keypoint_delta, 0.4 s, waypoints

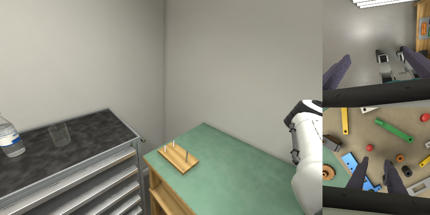R 647 494 170, 0 100 1, 100 0 3, 38. L -343 238 64, 0 100 0, 77 0 64, 128. Base. Head -40 25. Camera 554, 0 42 91, 100 0 0

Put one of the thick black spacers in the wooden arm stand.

R504497499506500500494500500 L500500500 B500500500
